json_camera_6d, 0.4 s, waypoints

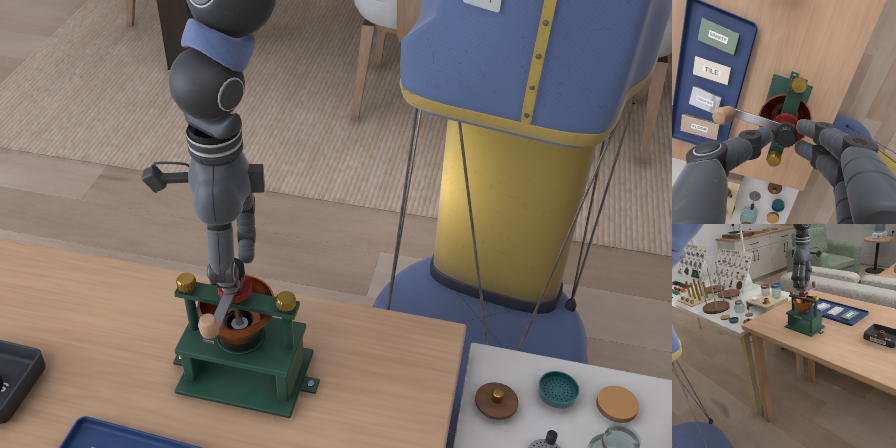R -130 50 998, 1 74 67, 1 -67 74, 30, tips 0 -27 177, 15 25 178, -15 26 178. Camera 925, 0 -74 -67
{"arm": {"position": [-0.130, 0.050, 0.998], "rotation": [-1.000, 0.002, 0.012, 0.008, -0.671, 0.741], "gripper": 0.030, "thumb": [0.000, -0.027, 0.177], "index": [0.015, 0.025, 0.178], "middle": [-0.015, 0.026, 0.178]}}

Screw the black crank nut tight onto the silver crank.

{"arm": {"position": [-0.128, 0.050, 0.999], "rotation": [-0.699, 0.482, -0.529, -0.715, -0.464, 0.523], "gripper": 0.030, "thumb": [0.000, -0.026, 0.176], "index": [0.015, 0.025, 0.178], "middle": [-0.015, 0.026, 0.178]}}
